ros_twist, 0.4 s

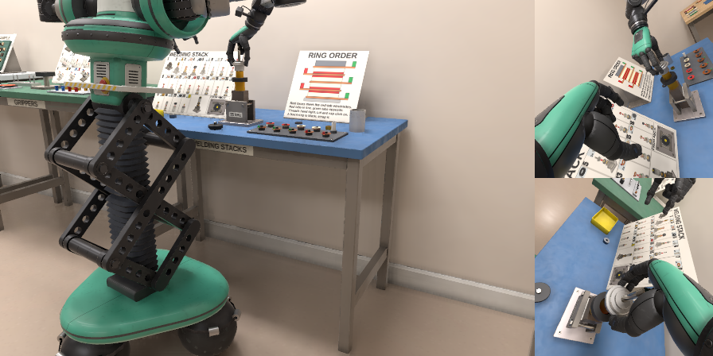R 471 -45 980, -1 0 -100, 3 100 0, 47, tips 15 14 124, 24 76 125, 6 76 125, -10 41 56, -22 41 51. L 455 216 1040, 21 -37 -90, -46 78 -43, 47, tips 15 -4 125, 15 -90 125, 7 -43 74, -10 -40 66, -22 -39 60. Base. Camera -790 -1147 1049, 76 58 -30, 61 -79 -1

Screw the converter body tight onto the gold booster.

right_twist: {linear: {x: 0.003, y: 0.000, z: 0.000}, angular: {x: -0.01, y: -0.01, z: -1.60}}
right_gripper: {position: 0.032}
right_thumb: {thumb_x: 0.000, thumb_y: 0.000, thumb_z: 0.000}
right_index: {index_x: 0.000, index_y: 0.000, index_z: 0.000}
right_middle: {middle_x: 0.000, middle_y: 0.000, middle_z: 0.000}
right_ring: {ring_x: -0.001, ring_y: 0.003, ring_z: 0.000}
right_little: {little_x: 0.000, little_y: 0.000, little_z: 0.000}
left_twist: {linear: {x: 0.000, y: 0.000, z: 0.000}, angular: {x: 0.00, y: 0.00, z: 0.00}}
left_gripper: {position: 0.048}
left_thumb: {thumb_x: 0.000, thumb_y: 0.000, thumb_z: 0.000}
left_index: {index_x: 0.000, index_y: 0.000, index_z: 0.000}
left_middle: {middle_x: 0.000, middle_y: 0.000, middle_z: 0.000}
left_ring: {ring_x: 0.000, ring_y: 0.000, ring_z: 0.000}
left_little: {little_x: 0.000, little_y: 0.000, little_z: 0.000}
cmd_vel: {linear: {x: 0.000, y: 0.000}, angular: {z: 0.000}}
